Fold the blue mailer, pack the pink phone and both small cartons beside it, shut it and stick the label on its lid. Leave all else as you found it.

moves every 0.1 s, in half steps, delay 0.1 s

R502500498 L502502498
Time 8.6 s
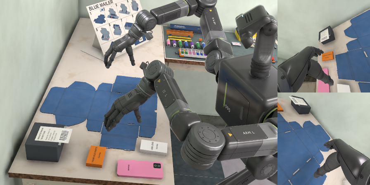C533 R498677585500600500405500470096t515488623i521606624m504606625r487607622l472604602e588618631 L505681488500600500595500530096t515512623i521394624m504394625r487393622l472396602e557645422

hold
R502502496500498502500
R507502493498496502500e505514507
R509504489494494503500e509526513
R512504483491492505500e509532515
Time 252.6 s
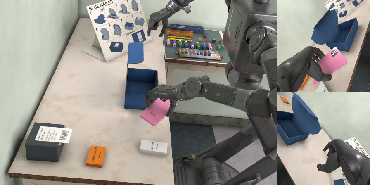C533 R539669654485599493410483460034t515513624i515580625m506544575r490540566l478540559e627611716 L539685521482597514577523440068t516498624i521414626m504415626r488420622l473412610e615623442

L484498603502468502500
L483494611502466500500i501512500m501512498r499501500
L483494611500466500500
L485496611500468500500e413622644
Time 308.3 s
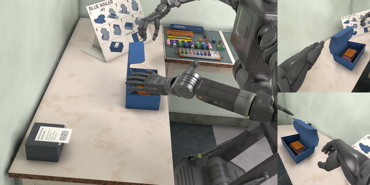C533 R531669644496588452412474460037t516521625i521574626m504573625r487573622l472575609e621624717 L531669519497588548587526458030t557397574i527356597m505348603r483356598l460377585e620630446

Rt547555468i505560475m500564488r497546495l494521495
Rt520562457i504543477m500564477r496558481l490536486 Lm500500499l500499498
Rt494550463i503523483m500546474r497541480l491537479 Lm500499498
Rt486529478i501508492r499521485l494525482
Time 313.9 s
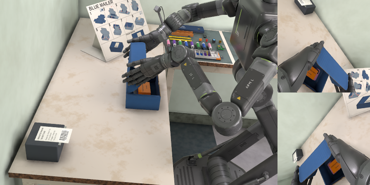C533 R518665593463529412429553547029t557604574i527643597m504654602r482645597l460622586e589651692 L519665571461529587569447549030t557396574i526356597m504347602r482355596l460378585e592664478

R533526493497498534500t499500501e569574493 L534526503503500534500t501500501r500498498l499500500
R537530496496498538500e584580486 L536532504502502536500r500502504l499499500
R535532493496498538500l500499501e590576483 L536532504500502536500t498500501r500502503
R533536493496498536500t498500500e597576473 L534534503500502536500t498500501l500501502e596558522
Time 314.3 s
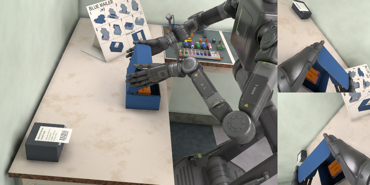C533 R524669593458520412419535547030t557604574i527643597m504654602r483645597l460622586e601664691 L525669571455519587579465549031t559397574i526356597m505347602r482354595l460376584e604671476

R533538495496496536500e602572466 L532536505500504536500t496499501l500503504e609564537
R532540499501490534500e602558466 L532540501496508536500e605550535
R530540501507486531500t498500501r499497503e592542469 L530540499491514531500r500501501e590532527
R526538503514482525500t502499501l499499502e570524481 L526540497485518525500t497500502l501503503
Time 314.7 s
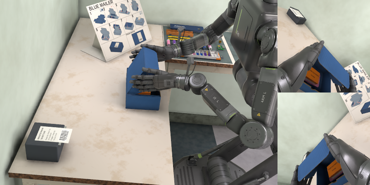C533 R531675594456509411412512545029t555604574i527643597m504654602r483645597l461622585e621677686 L532675571453509588587488548030t557396574i526356597m505347602r482354596l460377585e624682482

R523536506518478522500r499497504e547508497 L525536494482522520500r501500501
R521534508520474518500t501499502r499497504l499500500e523490516 L521532490478524516500
R519530510523474514500t500499502l500502498e499474534 L519530490477526514500r501502503l500500499
R517526510525474511500t499499503r499497503l500501498e482462544 L517528490473526511500t498501503r500501502l500498498
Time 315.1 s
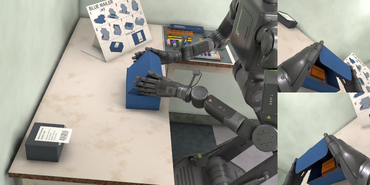C533 R537681596467513407406491532029t556605573i527643597m504654602r483645598l460622587e632679685 L537681569463513592593508536029t555395573i526356597m504347602r482354596l461380588e633681479

R515524510527474511500l500502497 L515526489471526511500t498502504r500501501
R513522511529474509500 L513522489471526509500t499502504r499500500
R513520513531472507500t501497504r500498502 L513520487469526507500t501503505r500500499
R513518513531472507500t501497504 L513520487467526507500t501503505r500499499l500500499
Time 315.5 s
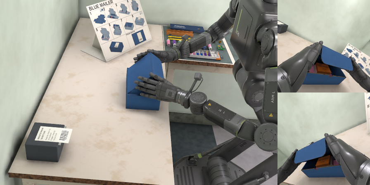C533 R540686599480528406403479514027t553606573i527643597m504654602r481644598l460621588e629671694 L541685566477528593596521517028t552394573i526356597m504347602r482355598l460378586e629673469

R511518513531474507500t503496504r501499501 L513520487467526507500t503504505
R509516513527480507500t503497503 L509516487473522505500r502499499
R507514511521484506500t501499501r503499502 L505512486480518504500t501501501r503500499
R505510507512490503500r504499502 L503510492488510503500r503501500l500500501
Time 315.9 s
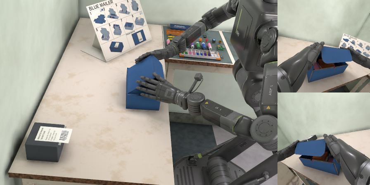C533 R543689602493546412404473493031t556602576i527643597m504654602r480645597l460621588e619658703 L544689563490546588596527497032t556398577i526356597m504347602r480353596l460378585e619659460

Rt500500501r504498503 Lt499500500r503501500
Rt500501500r504498502 Lt499499499r502501500l500500501
Rt499501499r504499502 L502502502t498499499r502501499
Rt499501499 L504500498t498498499r502502500
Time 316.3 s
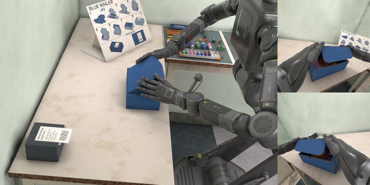C533 R543690603496550414405472489032t558602577i527643597m504654602r481645597l460621588e618655705 L544690561492551586596528492032t557398577i526356597m504347602r482354597l460377586e617656458

Rt498501500r504498503 L518486486t498498498r502500498
Rt497502499r503498502 L531472471t498498498r502501499l500500499
L534466463496502504500t500499499r500502502
Rt498501499 L529468467491502507500r499502504
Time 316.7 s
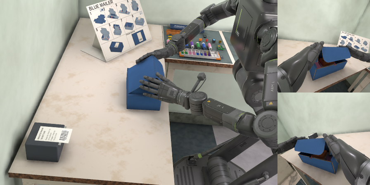C533 R543690603496551414405472488031t558603575i527643597m504654602r483645598l460621588e617655705 L548687558493551586596528491030t555396575i526356597m504347602r484355595l460378586e620652455

Rt499501499r502499500 L518476478485502513500r499501503
Rt498501500 L505486488478504520500t501500500r499501502
Rt497501500 L499490492474504524500r499499499
L499490494472504523500t501500500
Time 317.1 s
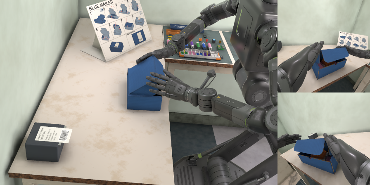C533 R543690603496551414405472488030t557604574i527643597m504654602r484643600l460621588e617655705 L552682553489560580592536486030t556396575i526356597m504347602r483356598l460377585e623643450

Rr500500498 L501490494472504523500t498499500
Rt497501500r500501497 L501492494472504523500t501500500
Rt497501500r499502496 L501492492471504525500
Rr499503495 L499492492471504525500
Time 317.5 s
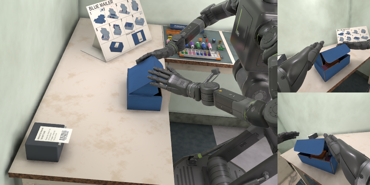C533 R543690603496551414405472488029t556604574i527643597m504654602r484643600l460621587e617655705 L552680551480572566584547474030t556396574i526356597m504347602r482355597l460377585e619636448

Rr499503494 L501492494472504523500t499500500
Rt497501501r499504493 L501492494472504523500
Rr499505492 L501492494472504523500
Rr499504494 L501494494474504524500
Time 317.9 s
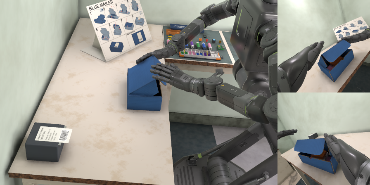C533 R544690603496551414405472488029t555604574i527643597m504654602r483645598l460621587e617655705 L552678549467580550574555461030t556396574i526356597m504347602r482355597l460377585e618632447

Rt498500501r500502497 L498494496478504520500
Rt499500501 L500496496482504514500
Rr500501498 L500498498489502509500
Rt497500501r500501498
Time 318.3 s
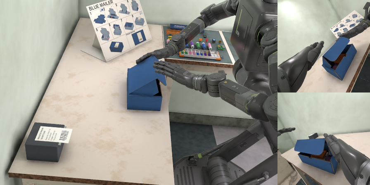C533 R544690603496551414405472488029t556604574i527643597m504654602r483645597l460621587e617655705 L551676547457582537565557449030t556396574i526356597m504347602r482355597l460377585e618631447

hold
Rt497500501r500501498
hold
Rt497501501r499501498
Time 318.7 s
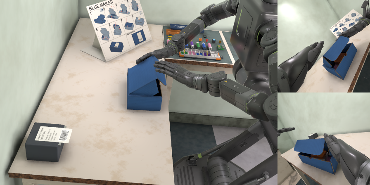C533 R543690603496551414405472488030t555604574i527643597m504654602r483644599l460622587e617655705 L551676547455582536564557448030t556396574i526356597m504347602r482355597l460377585e618631447

L498504500
hold
Rt497501500r500502497
Rt499500500r500502496
Rr500503496
Rt498500501r500503495
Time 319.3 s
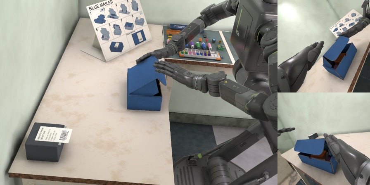C533 R544690603496551414405472488029t556604574i527643597m504654602r482643600l460622587e617655705 L551676547455582536564557448030t556396574i526356597m504347602r482355597l460377585e618631447

Rr500503495 Lt503502501i500502502
Rt497501501r500503494 Lt519519511i498510510m500506506r501502503l500500501
Lt521547530i497520518m500521516r502511511l501502503
Rr500502498l500502498 Lt500575543i496527521m499531519r503519516l505508510
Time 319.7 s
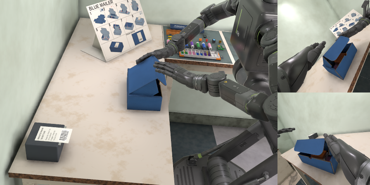C533 R544690603496551414405472488029t556604574i527643597m504654602r483644598l460622587e617655705 L551676547455582536564557448035t567406581i525362603m504350605r483356599l460377585e618631447

Rt499500500l500501499 Lt456590540i496526517m499537516r504527518l509515515
Rt497501501r499502498l500501498 Lt445572522m500526509r503525513l510516514
Rt498500501r499502497l500501498 Lt458543505i499511505m500515504r502518508l507510508
Lt482519497m500506501r501510503l503504503
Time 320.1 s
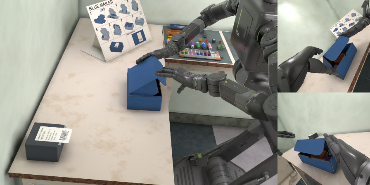C533 R544690603496551414405472488029t556604574i527643597m504654602r482646597l460622586e617655705 L551676547455582536564557448095t531501626i521391623m504390625r487387619l470393601e618631447

Rt499500500l499502498 Lt489507498
Rt497501500 L497500506t493494500i500506501m500506499r500507501l501504502e490498501
Rr500502498 L497498514502498502500t495486501i500511501m500511500r500511500l501508504
R500502500l500501499 L496496522504498504500t498486501i500512501m500512500r500513500
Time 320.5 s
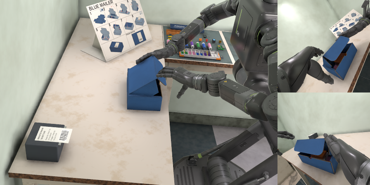C533 R544690603496551414405472488029t556604574i527643597m504654602r482645598l460624585e617655705 L551676548455582536564557448095t516507624i521398625m504397625r487396622l472398604e617631447

Rt497500501 L497496526504496504500t500488500i500512500m500512500r500512500
L497494530504496504500t500489500i500512500m500512500r500513500l500506503
Rr500499501 L495494534504496504500t500488500i500511500m500512500r500512500l500510503
Rt497501501 L494494536504496504500t500495500i500510500m500512500r500511500l500512503
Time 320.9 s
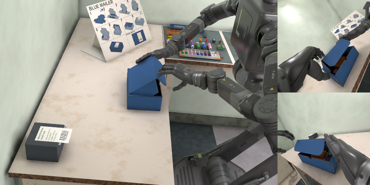C533 R544690603496551414405472488029t555604574i527643597m504654602r482647595l460624584e617655705 L550674554452579537563561452062t515491625i521414625m504413625r487413622l472406607e612635450

Rt498501501 L494494536503496506500t500497500i500505500m500505500r500505500
Rt497501501r500499501 L494494536505496507500t500498500i500504500m500504500r500503500l500505500
Rt498500501 L494494536505496507500l500504500
Rt499500501 L494494536503496506500t500498500i500503500e469530529
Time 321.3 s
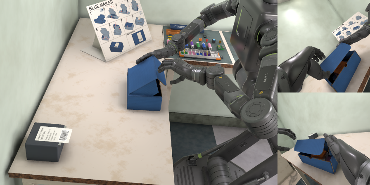C533 R544690603496551414405472488029t555604575i527643597m504654602r482645597l460624584e617655705 L549673562447576538562565456049t515486625i521422626m504421625r487421621l472418609e606643455

L494494536504496504500t501489498i500507499m500504499e469528529
Rt498500500 L495494534504496504500t500499500i500499500m500501500e473528529
Rt499500500 L495494530504496504500m500499500e477528528
Rt498500500 L497496526504498504500i500496500e482524524
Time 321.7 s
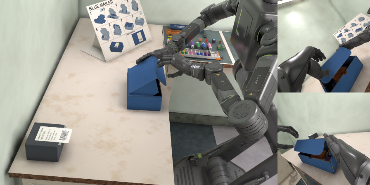C533 R544690603496550414405472488029t556604574i527643597m504654602r482645598l460624584e617655705 L547671569443573538560568459041t515480624i521425625m504424625r487421621l472419609e600649461

Rt498501501 L498496522504498504500i500499500m500499500
L493504513
L481518504
L476530500
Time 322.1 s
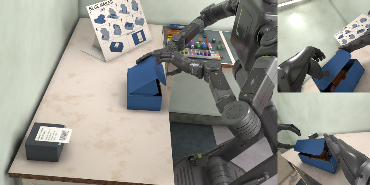C533 R544690603496551414405472488029t556604574i527643597m504654602r482645598l460624584e617655705 L546671573441571539559571461046t515484625i521422625m504422625r487421621l472419609e597654465

L474532499
L472530499498500496500
L470528501493500489500
L472522501489500487500
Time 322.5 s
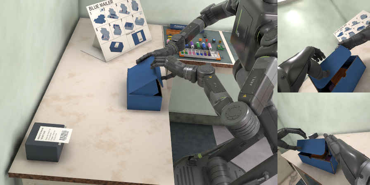C533 R544690603496551414405472488029t555604574i527643597m504654602r482645598l460624584e617655705 L540677573443573538561569461046t515483625i521422625m504422625r487421621l472419609e597655466

L478518502489500485500
R503492508 L486518503491500487500t499501500
R511474527 L492520501
R520460544504498500500t500500499 L498520500496500496500t499501499e494498503
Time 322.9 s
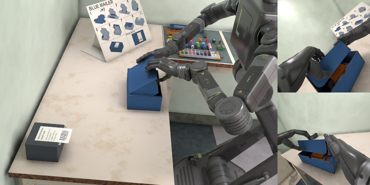C533 R544689605496550414405472488029t554604575i527643597m504654602r482645598l460624584e618654705 L536680573450580533567560456048t516484625i521421625m504422625r487421621l472419609e591652468

R523454555508498505500t501500499 L504522500496500496500i500502500e496498504
R515464554513496511500 L504522500496500496500
R508480543521494516500 L502520500
R500492536526494521500t501500500 L502522500498500496500t498499500i500503500
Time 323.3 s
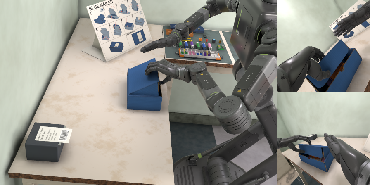C533 R548680616495557418407468484029t555604574i527643597m504654602r482645598l460624584e625643712 L537684574452582531569557455049t516486624i521421625m504422625r487421621l472419609e590652469

R499494534528494523500 L504522498t499496500i500502500m500501500r500505500l500504500
R498498536530494521500 L504522498t500491500i500504500m500502500r500506500l500506500
R499498534530494521500 L502522498
R499498526522496518500t501499500 L500518500t500493500
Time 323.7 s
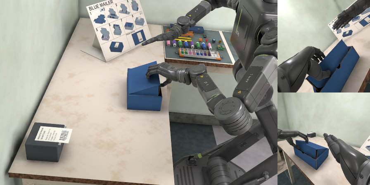C533 R548680624488572431414458472029t556604574i527643597m504654602r482645598l460624584e626633716 L538687574453583531569556455046t516483624i521421625m504423625r487426622l472424609e591654469

R499500512 L500512500t499496500
Rt499500500
R498502500500500500500t499500500 Lt499499500i500502500
Lt499500500m500499500
R499502508508498505500 L498504496495500493500i500501500m500499500
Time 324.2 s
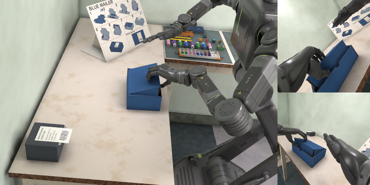C533 R548679627484575436417455468030t556604574i527643597m504654602r482645598l460624584e628630717 L538689574453583531569556455044t516482625i521422625m504424625r487427622l472425609e592655470

R500500522519496514500 L501502490488500481500t500499500i499500500m500500501
R501500532528494521500 L503502488481500472500t500501500i500499500m500499500r500499500l500499500
R501500534530494523500 L505502490479500470500t500502500i500499500m500499500r500498500l500498500
R501498534530494521500 L507504495479500470500t499503500i500499500m500499499r500497500l500497500e454456516
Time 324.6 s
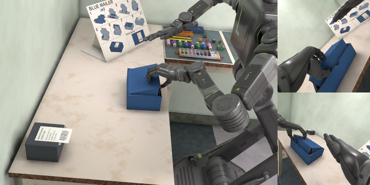C533 R547679632478581445422452460030t555604574i527643597m504654602r482645598l460624584e629626718 L539689572463590525575544451047t517482625i521420626m504421626r487427622l472425609e587650470

R501498534530494521500 L509510495481500470500t499503500i500499500m500499500r500496500l500496500
R501498530526496521500 L510514497482500474500t499509500i500493500m500494500r500488500l500488500
R502500524521496516500 L510518497486500481500t499514499i500486499m500488499r500484500l501488499
R500500516515496512500 L510518497491500487500t499517500i500482499m500482499r500482500l501487497
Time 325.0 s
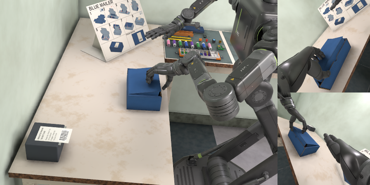C533 R547679640467586462432450447030t555604574i527643597m504654602r482645598l460624584e631618719 L541690571482598512582521447056t516487625i521416626m504416626r487421622l472418610e579642473

L508520497i500490500m501483499r500488500l500490496
L506522497i500499500m501487499l500493498
L504522496500500498500
L506520497m500498500l500499499
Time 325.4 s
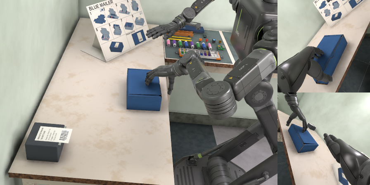C533 R547679642463587468435451442030t555604574i527643597m504654602r482645598l460624584e632616719 L543694570488599508583515446090t515503625i521400625m504397624r487403622l472403606e579642474

L507516495i500504501m500501501
L504512496m500504501
Li500504501m500506502
Li500505501m500508502
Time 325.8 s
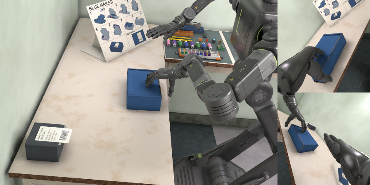C533 R547679642463587467435451442030t555604574i527643597m504654602r482645598l460624584e632616719 L544695570487599508583515446092t515504625i521400625m504393624r487403622l473406607e580644474

Lm500510502
Li500505501m500511502
L504500496m500513502
L504478496m500514502
L497456490500498498500m500512500
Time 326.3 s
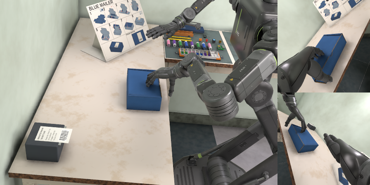C533 R547679642463587467435451442030t555604574i527643597m504654602r482645598l460624584e632616719 L545695569488599508583514446086t515504625i521405626m504401626r487403622l473406607e580643473

L488442479502498502500i500498500m500502500
L480442462502498504500m500496499
L471448443503496506500m500495500
L468456439505494507500i500499500
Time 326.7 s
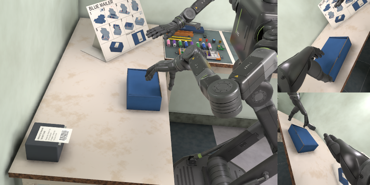C533 R547679642463587467435451442030t555604574i527643597m504654602r482645598l460624584e632616719 L541682564486599509583517447084t515504625i521404626m504405625r487403622l473406607e581637469

L475468449506496505500e534464461
L483480466m500499500
L492492483500498502500
hold
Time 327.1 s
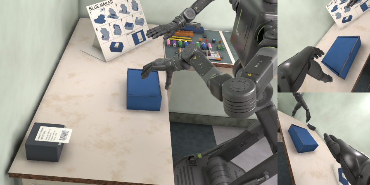C533 R547679642463587467435451442030t555604574i527643597m504654602r482645598l460624584e632616719 L537676554483598511584521450086t515504625i521403626m504403626r487403622l473406607e588630461

hold
hold
L500502500t500501500i500499500r500501500
Lt500503499i501496499m501497500r500518498l500503501
Lt500506499i502493499m501494500r501547481l503533500
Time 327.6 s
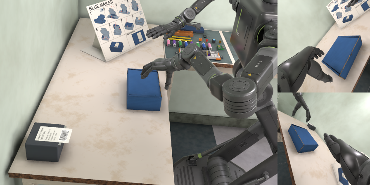C533 R547679642463587467435451442030t555604574i527643597m504654602r482645598l460624584e632616719 L537676554482598511584521450087t515504625i521402626m504403625r487404622l473405607e588630460

Lt501507499i502493499m502492500r502553456l506554480
Lm502494500r503535450l505548456
Lr501511464l502522455
Lt500501500r501501485l500502475
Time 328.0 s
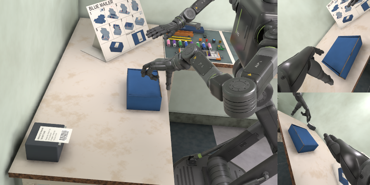C533 R547679642463587467435451442030t555604574i527643597m504654602r482645598l460624584e632616719 L536676554482598510584521450096t515511623i523396625m506395626r490460575l478463577e588630460

Ll500497491
L496502496t499493501i500502500m500502499l501499496
L484502476501494508500t500487501i500508500m500508499
L471502453500488516500t500486501i501510500m500512500
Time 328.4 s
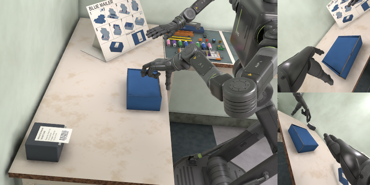C533 R547679642463587467435451442030t555604574i527643597m504654602r482645598l460624584e632616719 L536676553481598510584521451096t515509624i523399626m507396625r490460566l478461561e588630460

L459502430502484522500i501508499m500513500
L450502417501480526500i500509499m500513500
L445502410501478528500i500512500m500512500
L445502410501478530500t500498498i500512500m500512500
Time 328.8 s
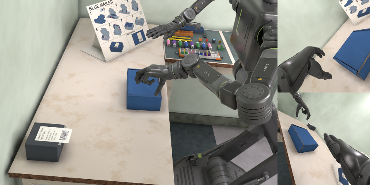C533 R547679642463587467435451442030t555604574i527643597m504654602r482645598l460624584e632616719 L526676538464593508585536462069t515496626i524411625m507412625r490460566l479461560e597630455

L444502412501478530500t500492499i500512500m500512500
L444502412501478528500t500489500i500512500m500512500e529504489
L444502414499478528500t500488500i500505500m500505500e523504492
L444504416499478530500t500489500i500505500m500505500e516512498
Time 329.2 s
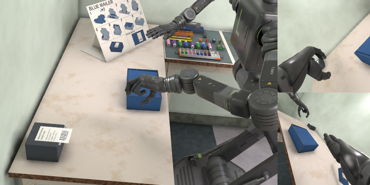C533 R547679642463587467435451442030t555604574i527643597m504654602r482645598l460624584e632616719 L513675518444583501581554476046t515488624i524427625m507427625r490460566l479461560e606631451

L444504414501478530500t500498500i500501500m500501500
L444504414501480530500t500493499i499507499m500506499r500499499l500499499
L442502414501478528500t500499500i500501500m500501500
L442504416501478528500t500496500
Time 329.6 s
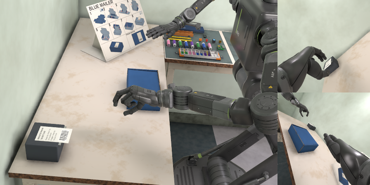C533 R547679642463587467435451442030t555604574i527643597m504654602r482645598l460624584e632616719 L501675499428569491570571488034t515480624i523432625m507431625r490460566l479461559e609635451

L439512422499480528500t500492499i500503500m500503500
L436524433500482524500t501479495i499510498m499510497r500500497l500500498e467540529
L430546455500488516500t500499500i501500500m499500500r500501501l500501501e454546542
L428562479499494510500i501495501m500496501e447550553
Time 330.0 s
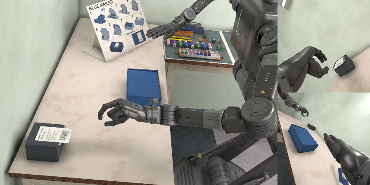C533 R547679642463587467435451442030t555604574i527643597m504654602r482645598l460624584e632616719 L487678483419555481557582497015t516466622i523437624m506437623r490459564l479460558e605643455

L438562496
L453550503
L476528504
Lm500499500
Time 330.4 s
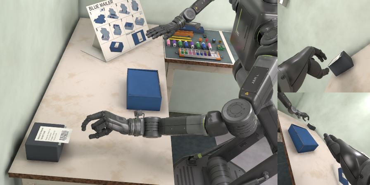C533 R547679642463587467435451442030t555604574i527643597m504654602r482645598l460624584e632616719 L475690482418553479554584498030t515475624i524430626m506431625r490460566l479461560e595652465

hold
hold
L486510501
L474518501
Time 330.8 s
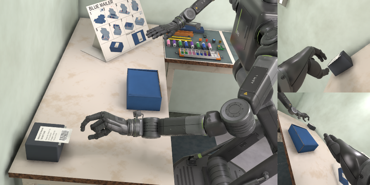C533 R547679642463587467435451442030t555604574i527643597m504654602r482645598l460624584e632616719 L475690482418553479554584498031t515476624i524430626m506430625r490460566l479461560e594652466

L470522503
L472520501
L472514499
L472506501
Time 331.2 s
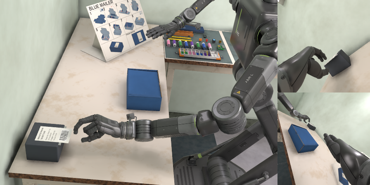C533 R547679642463587467435451442030t555604574i527643597m504654602r482645598l460624584e632616719 L468694482418553479554584498031t515476624i524430626m506430625r490460566l479461560e589655472

L470504501
L470504501
L470504501
L472504501
